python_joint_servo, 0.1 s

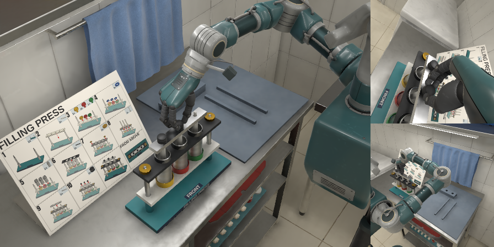R joints 106 14 -86 99 101 -58 8, 432 193 268, 1 0 -100, 19 98 0, 15, tips 15 32 124, 24 60 125, 6 63 125, -10 43 56, -22 42 51. Torso joints 639. Base. Camera -121 808 1036, 48 -55 -68, -76 -65 -1
arm.servo_j([1.844, 0.243, -1.506, 1.726, 1.755, -1.015, 0.144])
arm.gripper.move(0.015)
arm.move_thumb(0.015, 0.032, 0.124)
arm.move_index(0.024, 0.060, 0.125)
arm.move_middle(0.006, 0.063, 0.125)
arm.move_ring(-0.010, 0.043, 0.056)
arm.move_little(-0.022, 0.042, 0.051)
torso.move(0.639)
base.move(0.000, 0.000, 0.000)

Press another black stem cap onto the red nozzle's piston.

arm.servo_j([1.832, 0.240, -1.517, 1.730, 1.742, -1.008, 0.147])
arm.gripper.move(0.000)
arm.move_thumb(0.018, 0.053, 0.116)
arm.move_index(0.022, 0.048, 0.121)
arm.move_middle(0.006, 0.053, 0.121)
arm.move_ring(-0.011, 0.043, 0.056)
arm.move_little(-0.021, 0.041, 0.051)
